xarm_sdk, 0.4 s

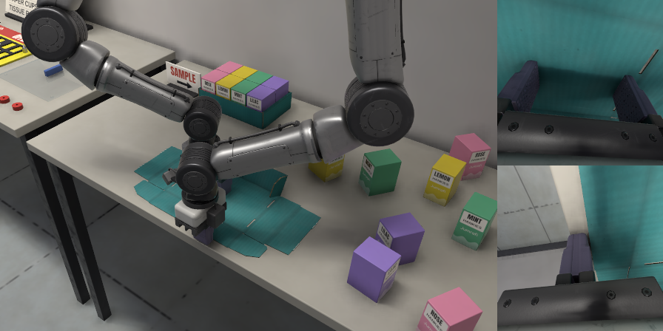R -127 -90 15, 0 0 -100, 100 1 0, 0. L 9 15 14, 0 0 -100, 0 100 0, 94. Base. Camera -612 -553 715, 64 46 -62, 59 -81 1
right.set_servo_cartesian([-126.7, -89.9, 15.1, -180.0, -0.3, 90.4])
right.set_gripper_position(0)
left.set_servo_cartesian([8.6, 14.6, 13.7, 180.0, 0.1, -179.8])
left.set_gripper_position(849)
base.move(0.0, 0.0, 0.0)

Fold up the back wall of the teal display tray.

right.set_servo_cartesian([-119.7, -90.5, 11.5, -179.9, -0.2, 90.4])
left.set_servo_cartesian([8.2, 15.6, 4.9, 179.9, 0.1, -179.6])
base.move(-0.1, 0.1, 0.0)
